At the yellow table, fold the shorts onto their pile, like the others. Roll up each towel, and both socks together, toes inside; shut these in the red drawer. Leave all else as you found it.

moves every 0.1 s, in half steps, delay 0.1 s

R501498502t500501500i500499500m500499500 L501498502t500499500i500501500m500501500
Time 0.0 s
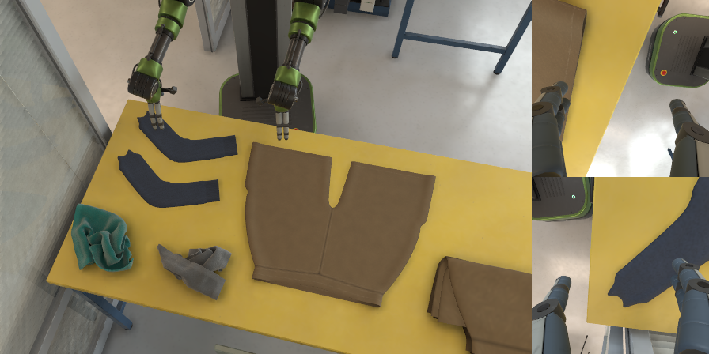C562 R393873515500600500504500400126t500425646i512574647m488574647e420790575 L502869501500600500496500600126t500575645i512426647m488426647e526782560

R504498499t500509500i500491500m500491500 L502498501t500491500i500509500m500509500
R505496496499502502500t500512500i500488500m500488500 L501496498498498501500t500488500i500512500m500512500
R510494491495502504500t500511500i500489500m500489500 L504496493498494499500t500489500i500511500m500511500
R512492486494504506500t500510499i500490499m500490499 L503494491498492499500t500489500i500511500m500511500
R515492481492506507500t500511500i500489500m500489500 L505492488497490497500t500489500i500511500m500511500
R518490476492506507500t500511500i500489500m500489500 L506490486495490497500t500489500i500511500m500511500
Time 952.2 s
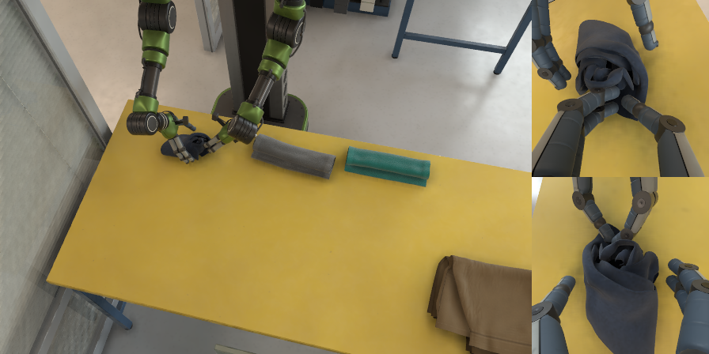C562 R422878482550586492498492400120t500431645i512569647m488568646e405793547 L439881482430572501537535586002t500510645i512490646m488491646e506797536

R504498502 L510502479497498499500t500502501
L510502479497496499500
R504500502 L510502479496496498500
R504498502 L509502480
R504498502 L509502480496496498500
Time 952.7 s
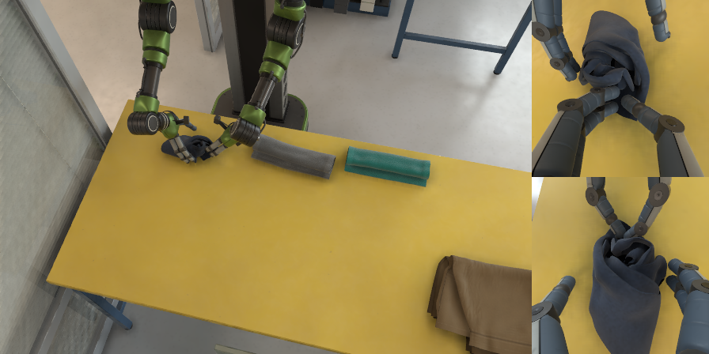C562 R423878482550586492498492400120t500431645i512569647m488568646e406793547 L441880477431572498535536586002t500510645i512490646m488491647e506797534

R504498502 L510502479496496498500t500503501
R504500502 L510502479495494496500
R505500504 L509502477495494496500
R505498504 L509500477494494494500
R507498503 L508500476494494494500
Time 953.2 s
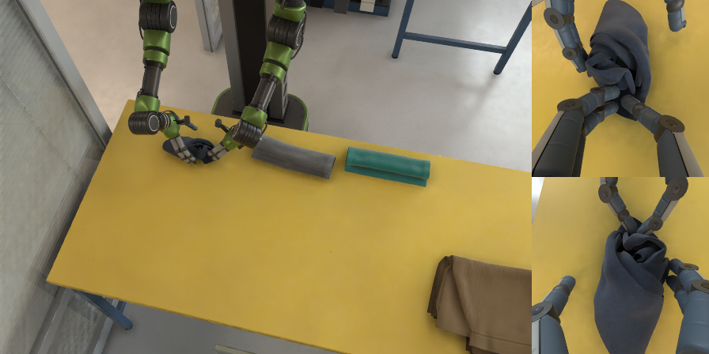C562 R424878482550586492498492400120t500431645i512569647m488568646e406793548 L443880473432573494533538586002t500510645i512490646m488491647e506796533

L508500476494494494500t500504501
R504498502 L508502476492492495500
R505498504 L508502476
L509502477495494496500
R505500504 L509500477495494496500
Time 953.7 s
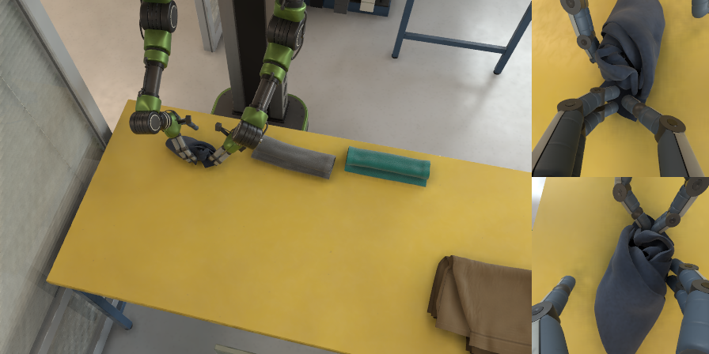C562 R424878483550586492498492400120t500431645i512569647m488568646e406793548 L445880468435575489531540586003t500510645i512490646m488491647e506796532

R505500504498498501500 L508500476494492494500
R506500506 L508502476494492494500
R506498506 L508502476494494494500t500503502
R506498506501498502500 L508502476494494494500
R506498506501496502500 L508500476494494494500
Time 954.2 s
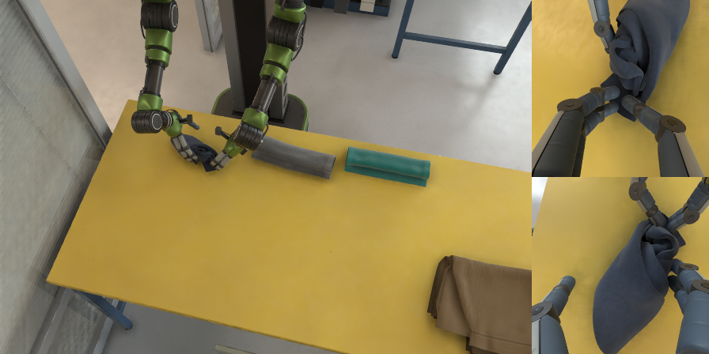C562 R426878483549587491499491400120t500431645i512569647m488568646e407794550 L447880463438577483528542586003t500510645i512490646m488491647e506795530

R506500506499496503500 L508502476494494494500t500504502
R506500506499496503500 L508502476494494494500
R506500506499496503500 L508502476494494494500
R506498506500496504500i500499500 L507502477494494494500
R506498506500496504500 L507502477496494493500
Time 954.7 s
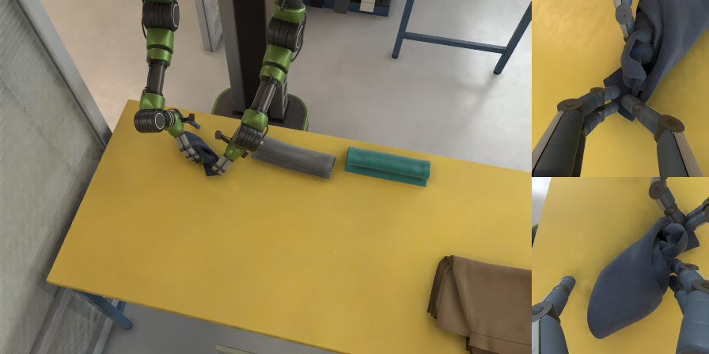C562 R427878484548587493501491400120t500431645i512569647m488568646e408794550 L448880458442578478527544586003t500510646i512490646m488491647e506795529

R506498506500496504500 L507502477496494493500
R505498504499496503500 L505502482497494495500t500504501
R505498504 L503502486497496495500
L502502492
hold
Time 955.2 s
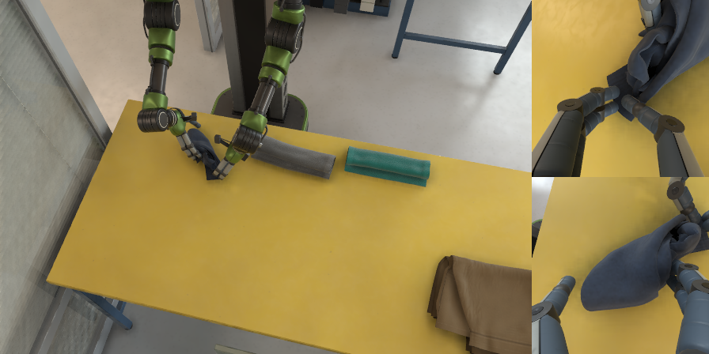C562 R427878485546589494504491400120t500431645i512568646m488568646e409795551 L449880453446580474525545586003t500510645i512490646m488491647e505794527

L502502499
Lt500504501
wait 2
Lt500504502
Rt500509500i500491500m500491500 L501498502497498499500t500514501i500491500m500491499
R498496501498500501500t500513500i500488500m500488500 L502490503496494498500t500522501i500486500m500485500
R497494499496500500500t500512500i500488500m500488500 L500482504497492495500t500524500i500487500
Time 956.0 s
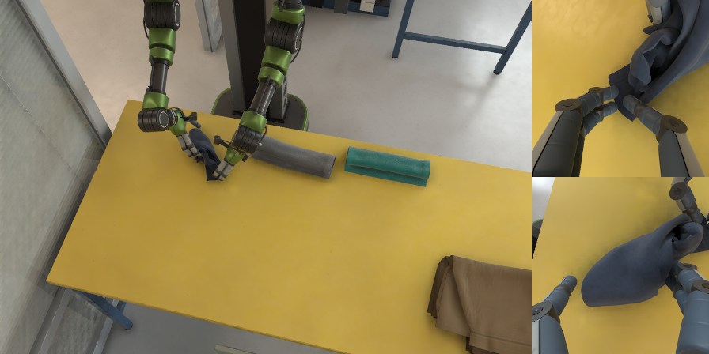C562 R428878485546589494505491401110t500436645i512563647m488563647e409795551 L450880452447580473525546585010t500514645i512487646m488487646e505794527

R497490499494502499500t500512500i500488500m500488500 L500472507496488493500t500521500
R494488499492504498500t500513500i500488500m500488500 L500468507495486492500
R493484497489504498500t500512500i500488500m500488500 L499468506496482490500t500507500
R492482498489504498500t500512500i500488500m500488500 L499470506500478493500t500495501
R492482498489506498500t500512500i500488500m500488500 L499474506501476494500t500489501
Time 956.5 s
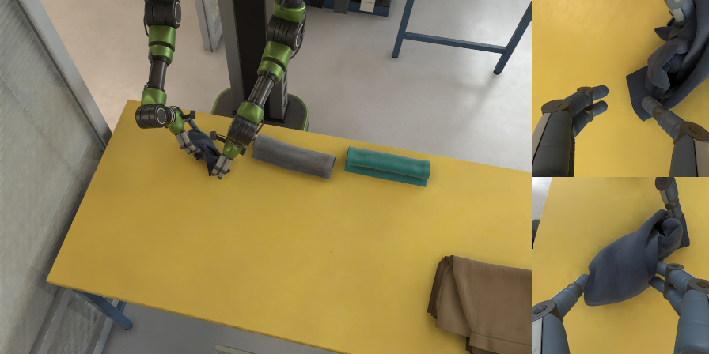C562 R426875484547588488502485401070t500457645i512544647m488543647e408796555 L450874453455582465518546587043t500536645i512476646m488476647e506797534

R491482501487506499500t500512500i500488500m500488500 L499478506504474495500t500489500
R491480501488506500500t500512500i500488500m500488500 L499482506505472497500
R490480504489506502500t500507500i500488500m500489500 L498484504505470497500
R489480505492504503500t500506499i500495499m500495499 L498484504506468498500
R488480507493504504500t500513497i500491498m500491498 L498484504506468498500
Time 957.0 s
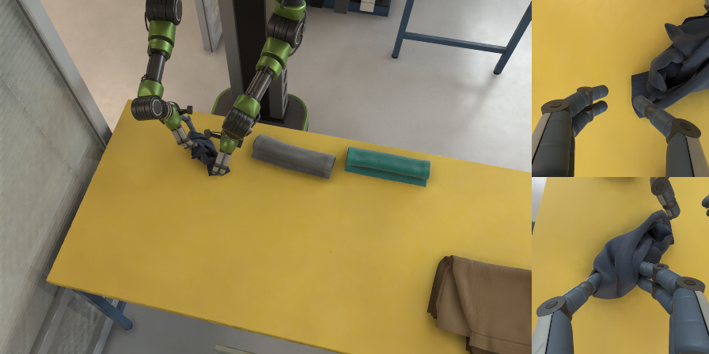C562 R425872484546586480498478402041t500470645i512528647m488528647e408798561 L450870454464585460503543590033t500526645i512476646m488476647e506797536

R488478507494504506500t500518495i500488497m500488497 L499486506506468498500
R486478509493506507500m500488497 L499488506506468498500
R486478509493506507500i500492499m500492499 L498490504507466500500
R486478511493506507500t500488504i500507502m500507502 L498490504507466500500
R486480511493506507500i500509503m500509503 L498492504507466500500
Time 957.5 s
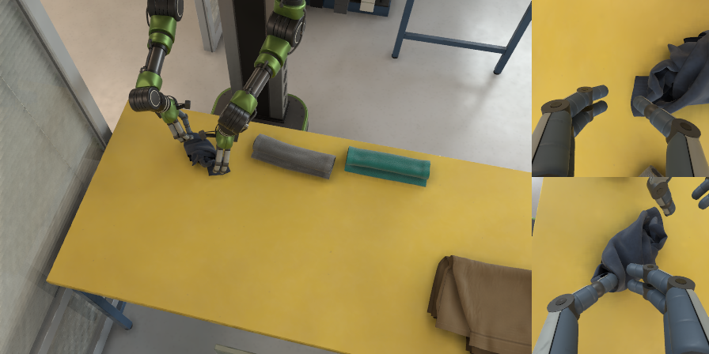C562 R422867485542587474496473404011t500488641i512516644m488516644e409799567 L449868454475587457481539590033t500526645i512476646m488476647e506798538

R489486509 L499494503506476501500
hold
L501498502
hold
R501498502
hold
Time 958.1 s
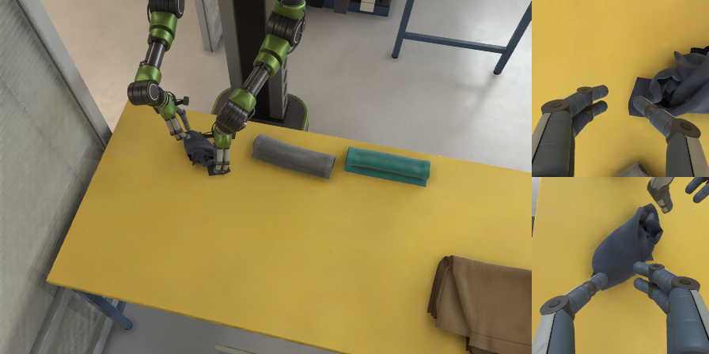C562 R420865486539587471495470405033t500474645i512525647m488524646e409800571 L449867454480588457469536588033t500526645i512476646m488476647e506798538

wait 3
R499498503 L501498502501496502500
R496496505498502501500 L501498502503492501500
R490492506498502504500 L501496502504486502500
R488488510496504505500 L499494503507482503500
R484486512495504508500 L499494503508476505500
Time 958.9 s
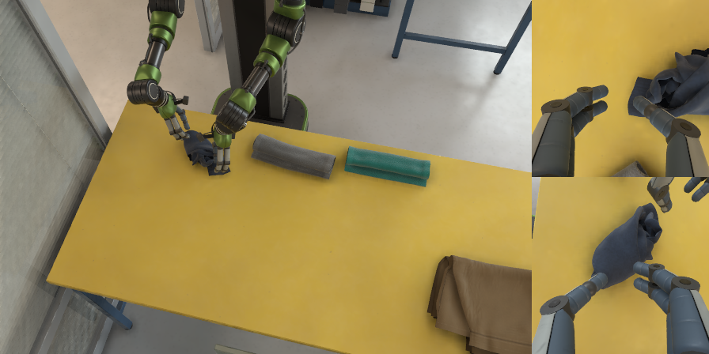C562 R419865486538587470494470405033t500474645i512525647m488524646e409800572 L449867454481588457466535587033t500526645i512476646m488476647e506798538

R482486513495506508500 L500494504508474505500
R481486515495506508500 L500494504509472506500
R481486515495506508500 L500494504509472506500
R481486515495506508500 L501496502510472505500
R481486515495506508500 L501496502510472505500
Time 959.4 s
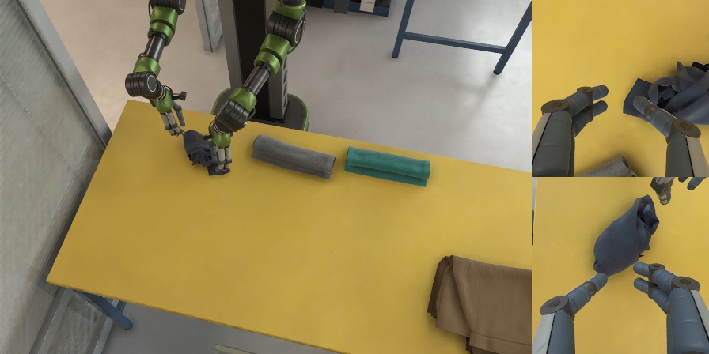C562 R415862489533588466492466406033t500474645i512525647m488524646e409801576 L449866455486590460449528581033t500526645i512476646m488476647e506798539

R480488517495506508500 L501496502509472504500
R480490517495506508500 L499496503508472505500
R482490516497504507500 L499496503509474506500
R482492516497504507500 L499498503509474506500
R482492516497506507500 L502498503510474505500
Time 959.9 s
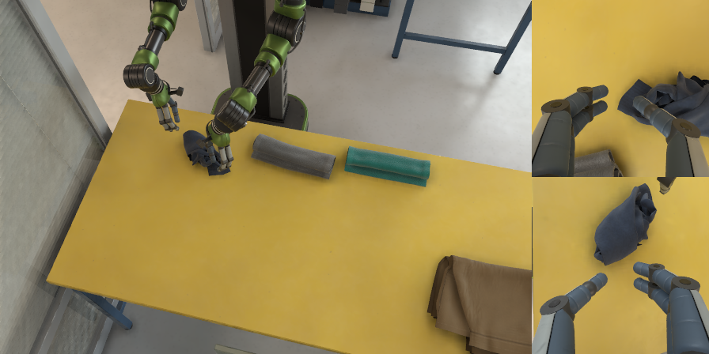C562 R411860492526589462490463408033t500474645i512525647m488524646e410802582 L449866455490593464433521571033t500526645i512476646m488476647e506798539

R480494517497506507500 L500498504510472505500
R480494520497506507500 L499498503510472505500
R480494520497504507500 L499500503509472506500
R481494519497504507500 L499500503509474506500
R482494521497506507500 L502500503510474505500
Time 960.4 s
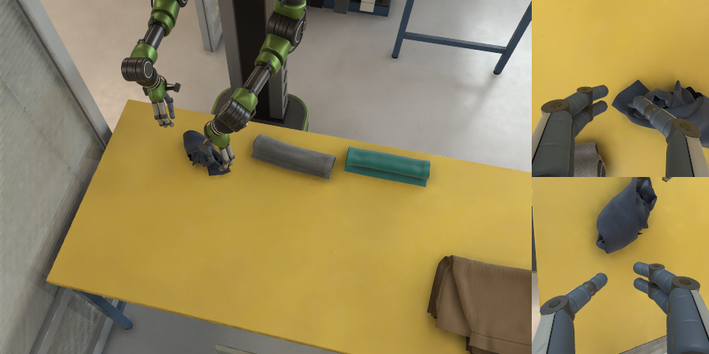C562 R406859495520589459489460409033t500474645i512525647m488524646e411802587 L449866456493595469418512556033t500526645i512476646m488476647e507798539

R482494521500506507500 L502500503510474505500
R482494521500506507500 L500502504511472507500
R482494521500506507500 L499504503511472507500
R482496521497506507500 L500504504510472505500
R481494519497506507500 L499502503510472505500
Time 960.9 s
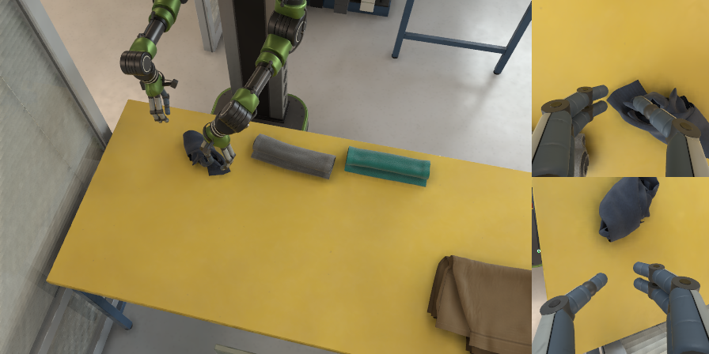C562 R402858499515589458487459410033t500474645i512525647m488524646e412802590 L449866456495597475409505541033t500526645i512476646m488476647e507798539

R481494519498506508500 L500504504510472505500
R483494518498508508500 L499504503509472504500
R483494518498508508500 L500506504511474502500
R483494518499508510500 L499508503510474501500
R483494518499508510500 L499510503510474501500
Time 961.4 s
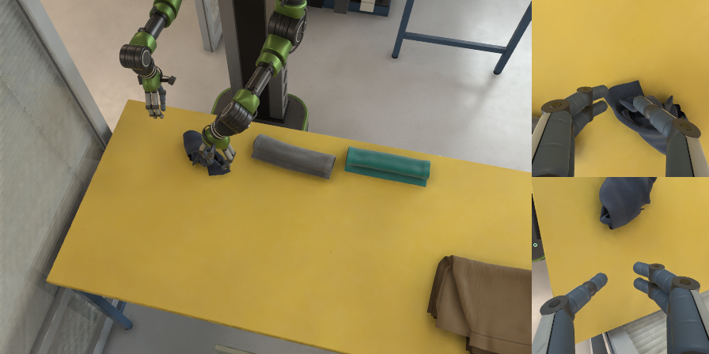C562 R398857502508589455485457411033t500474645i512525647m488524646e413801595 L449867457496598482403500522033t500526645i512476646m488476647e507798539

R485494517499508510500 L499512503510472501500
R485494517498510511500 L499516503510472501500
R485494517498510511500 L499520503510472501500
R486494519498510511500 L500522504512472500500
R485492517499510510500 L501522502510474501500
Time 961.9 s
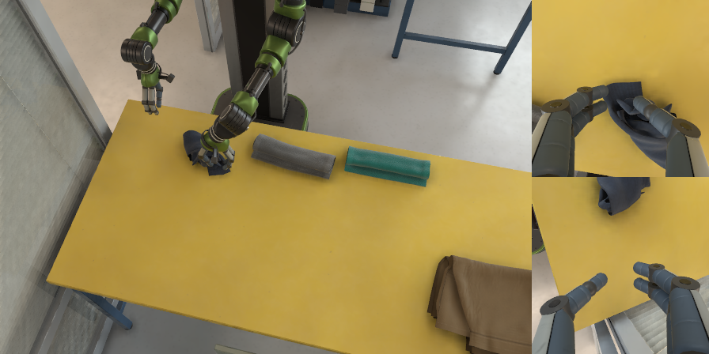C562 R393856506498589454482455413033t500474645i512525647m488524646e415801600 L449871457498599490400499500033t500526645i512476646m488476647e506798537

R488494515499508510500 L501522502510476501500
R490496514500508507500 L501518502507482500500
R492496510500506507500 L501514502506486501500
L501506502503492501500
hold
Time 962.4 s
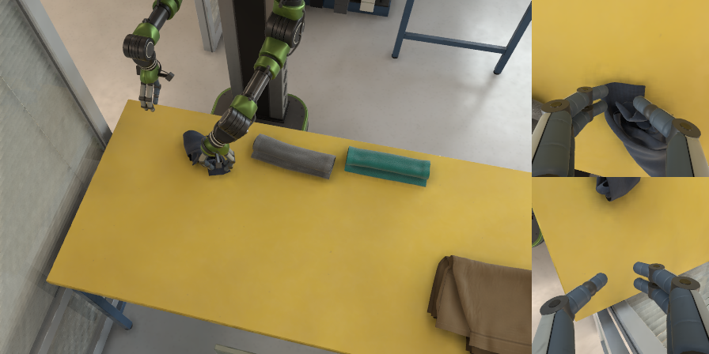C562 R391855508490588454480453414033t500474645i512525647m488525646e415800602 L449875457499600496401499487033t500526645i512476646m488476647e505797536

L501500502
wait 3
L501500502
L501504502502500499500
L499508503
L498510501
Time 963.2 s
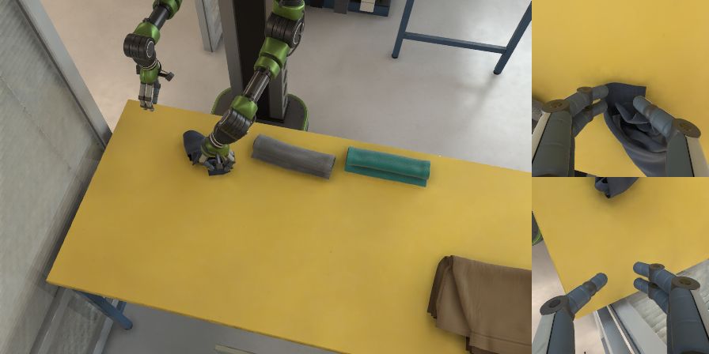C562 R390855508489588454480453414033t500474645i512525647m488525646e415800602 L449876457499600497401499485033t500526645i512476646m488476647e505797536

L499512503503500501500
L499512503504500500500
L499510503
L499510503
L498508501502500499500
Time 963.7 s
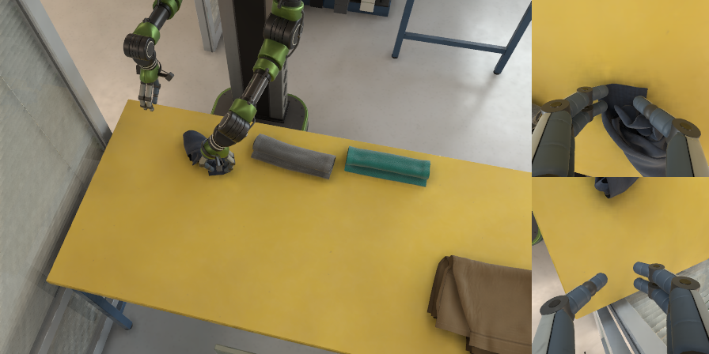C562 R390855508489588454480453414033t500474645i512525647m488524646e415800602 L448879458500600499401500485033t500526645i512476646m488476647e504796534

L498508501
hold
L501502502
hold
hold
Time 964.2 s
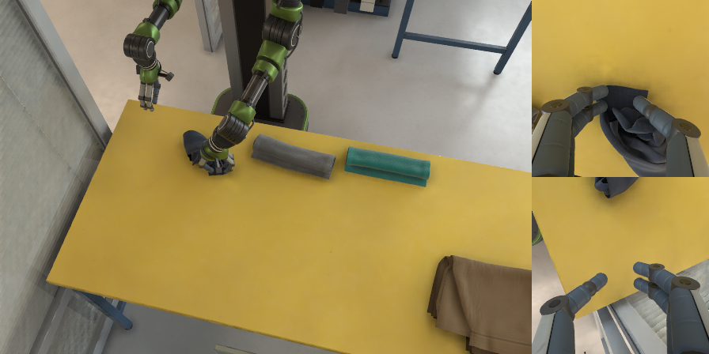C562 R390855508489588454480453414033t500474645i512525647m488525646e415800602 L448880458500600500401500485033t500526645i512476646m488476647e503796533

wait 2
L501502502
L501504502
L501506502
L501506502
L501508502
L501506502
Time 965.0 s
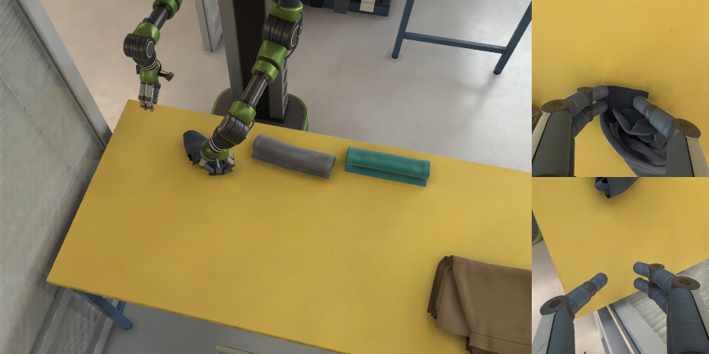C562 R390855508489588454480453414033t500474645i512525647m488525646e415800602 L448881458500600500401500485032t500525645i512476646m488476647e503796532

hold
L502504503
Li500500501
Lt500500501
hold
hold
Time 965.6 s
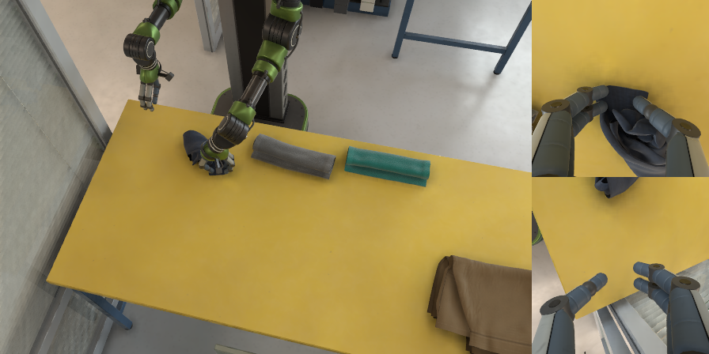C562 R390855508489588454480453414033t500474645i512525647m488525646e415800602 L448881458500600500401500485032t500525646i512476647m488476647e503796532

Li500499500
hold
Lt500494500i500505500m500505500
L502504503
Lt500494500m500505500
L502502503t500495500i500505500m500505500
Lt500495500i500505500m500505500
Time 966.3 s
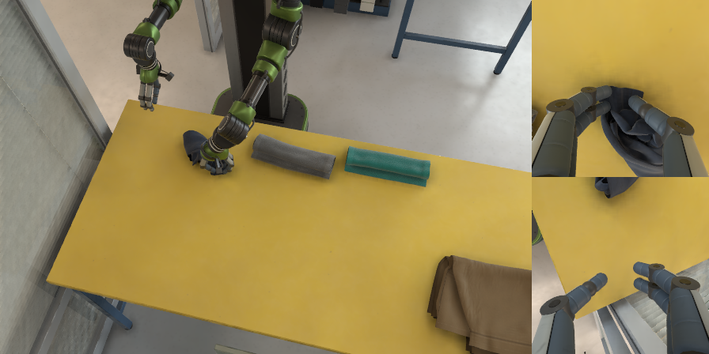C562 R390855508489588454480453414033t500474645i512525647m488525646e415800602 L448881458500600500401500485021t500519646i512481647m488481646e503796532

Lt500495500i500505500m500505500
L501504502t500495500i500505500m500505500
Lt500495500i500505500m500505500
Lt500495500i500505500m500505500
L502502503t500495500i500504500m500505500
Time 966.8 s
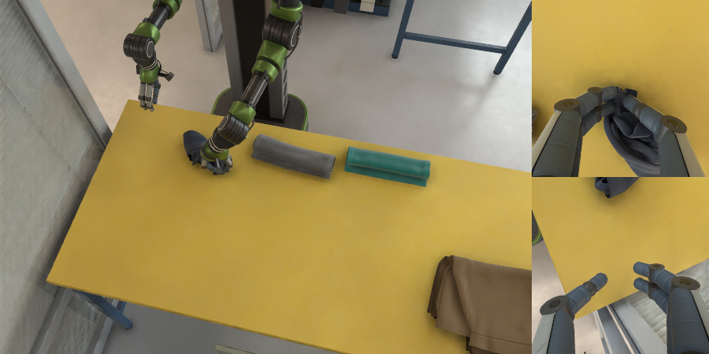C562 R390855508489588454480453414033t500474645i512525647m488524646e415800602 L448881458500600500401500485004t500510645i512489646m488489646e503796532

Lt500496500i500504500m500504500
Lt500495500i500504500m500505500
L502504503t500495500i500505500m500505500
Lt500499500i500506500m500506500
Lt500500499i500507499m500507499
L502504503t500497499i500503499m500503499
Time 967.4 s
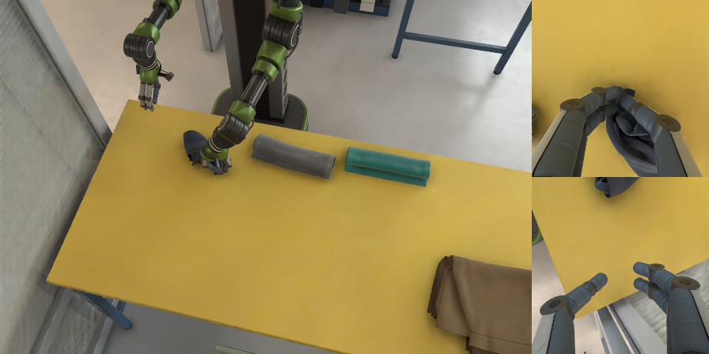C562 R390855508489588454480453414033t500474645i512525647m488524646e415800602 L448880458500600500401500485000t500508647i512491648m488491648e503796532

Lt500490496i500506497m500507497
Lt500483493i500510495m500511495
Lt500480490i500514493m500514493
hold
L504502502
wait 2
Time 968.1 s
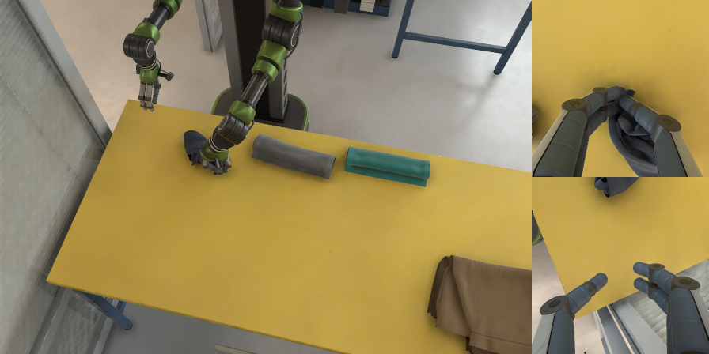C562 R390855508489588454480453414033t500474645i512525647m488525646e415800602 L448881458500600500401500485000t500507646i512493647m488494647e503796532

L502504503
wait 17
L501498502
L502494503
L502488503498500501500
L503480505497500502500
L502474506494500502500
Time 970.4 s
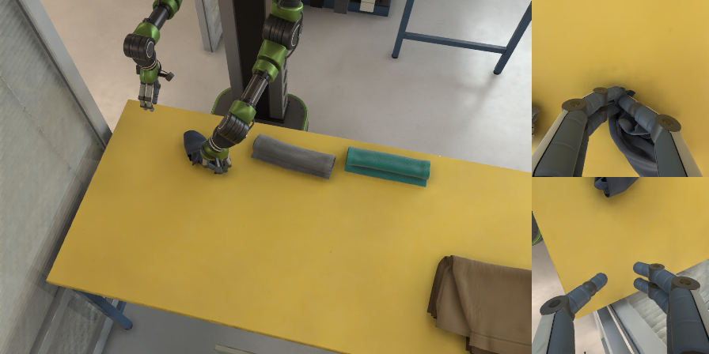C562 R390855508489588454480453414033t500474645i512525647m488525646e415800602 L448879458500600499401500485000t500507646i512493647m488494647e504796534

L502470506492500503500
L500468507492500503500
L502468506492500503500
R501500502 L500468504494500502500
L500470507494500502500
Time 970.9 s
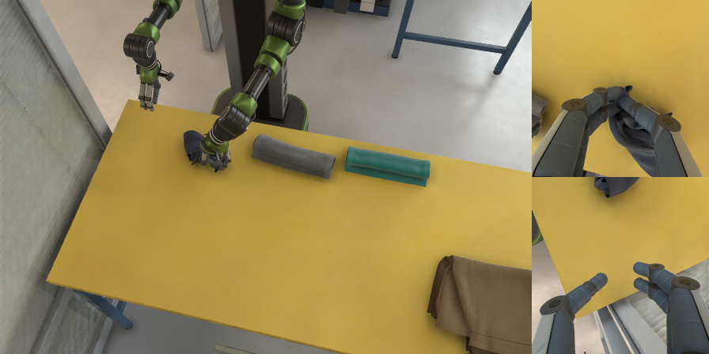C562 R390855508489588454480453414033t500474645i512525647m488525646e415800602 L448873459498600494401497485000t500507646i512493647m488494647e506798539

L499468506494500502500
L500470507492500503500
L501470509492500503500
L499470510491502501500
L499468510491502501500
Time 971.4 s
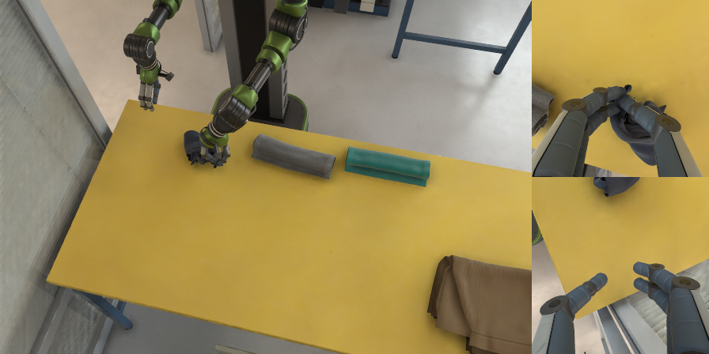C562 R390855508489588454480453414033t500474645i512525647m488525646e415800602 L448867460497599489401495485000t500507646i512493647m488494647e508799543

L498468508491502501500
L498468508492502503500
L499470510492502503500
L498470511492502503500
L498470511491502501500
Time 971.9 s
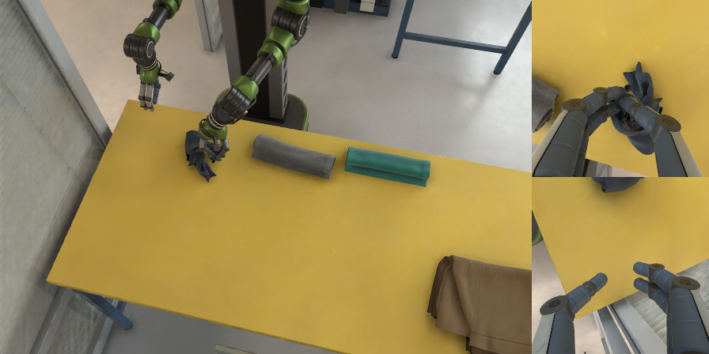C562 R390855508489588454480453414033t500474645i512525647m488525646e415800602 L447861461496598483401494487000t500507646i512493647m488494647e510800547

L498472511491502501500
L498476511492502503500
L498480508494502502500
L499484506496502500500
hold
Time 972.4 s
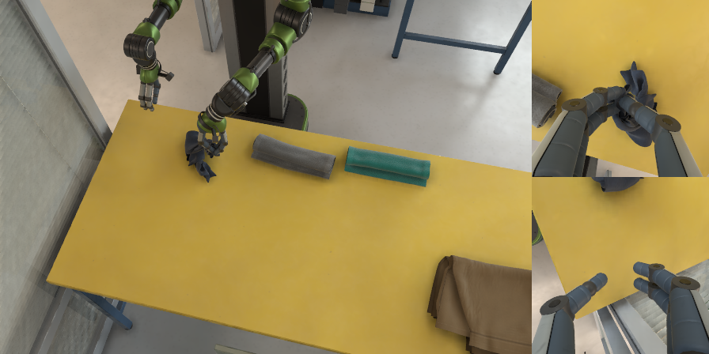C562 R390855508489588454480453414033t500474645i512525647m488525646e415800602 L446856463495597478401492489000t500507646i512493647m488494647e512801551

hold
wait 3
L501496502498500501500
L503492501
L503486501496502500500
L504480500496502500500
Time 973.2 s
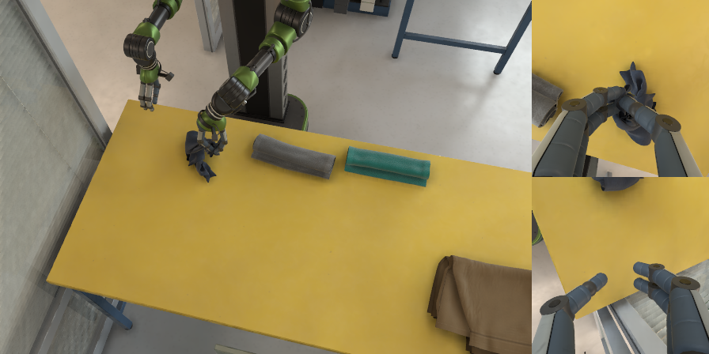C562 R390855508489588454480453414033t500474645i512525647m488525646e415800602 L446855463495597477401492489000t500507646i512493647m488494647e512801551

L504474500494502502500
L505470497494504502500
L505466497491504501500
L504464495491504501500
L507462496491504501500
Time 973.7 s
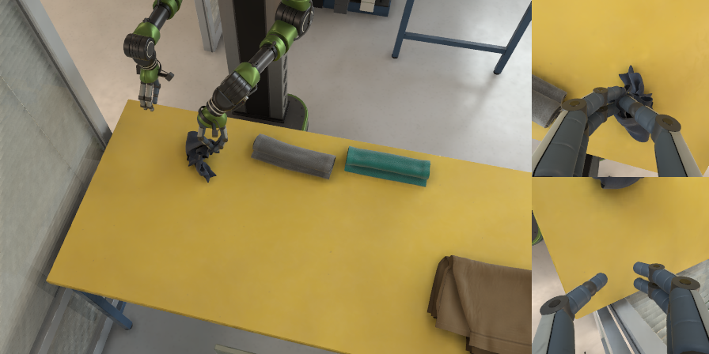C562 R390855508489588454480453414033t500474645i512525647m488525646e415800602 L447850462493596473401491492000t500507646i512493647m488494647e513801553

L507462496491506501500
L507462496491506501500
L505462497491506501500
L505462497491504501500
L505462497490504499500
